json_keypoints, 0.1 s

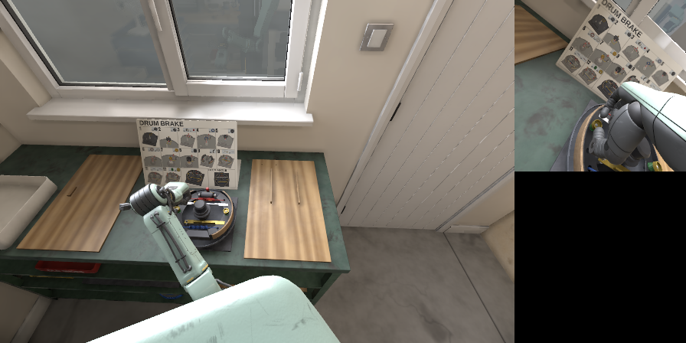R -66 607 90, 0 0 -100, 39 92 0, 12, tips 22 34 128, 23 78 130, 8 52 89, -14 48 79. Base. Head 70 48. Camera 57 75 804, 23 63 -74, 94 -34 0
{"arm": {"points": [-65.5, 607.1, 209.6, -71.8, 592.3, 89.6, -59.4, 621.2, 89.5], "thumb": [22.1, 34.3, 128.5], "index": [23.3, 77.8, 130.2], "middle": [7.6, 52.1, 88.6], "ring": [-13.5, 48.1, 78.8]}, "base": [0.0, 0.0, 0.000], "head": [1.222, 0.837]}

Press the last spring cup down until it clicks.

{"arm": {"points": [-65.5, 607.0, 209.6, -71.1, 593.7, 89.6, -60.1, 619.6, 89.6], "thumb": [22.1, 37.8, 128.5], "index": [23.3, 74.8, 130.2], "middle": [7.5, 52.2, 88.8], "ring": [-13.5, 48.2, 79.7]}, "base": [0.2, 0.0, 0.000]}
